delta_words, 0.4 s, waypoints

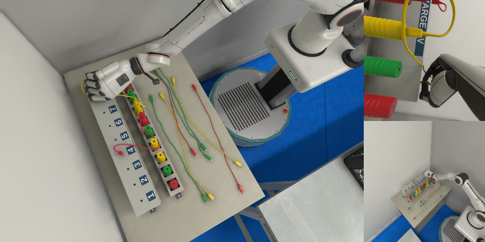R -299 732 376, -86 45 23, -35 -20 -91, 0, tips 21 53 154, 26 79 158, 9 63 92, -14 60 82, -31 58 74. Base. Camera 891, 7 95 31, 100 -7 0

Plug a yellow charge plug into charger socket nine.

R left 2 up 11 away 1 tipaway 0 open 6t504494501i500507499m500500510r500497509l501497510 B500500500
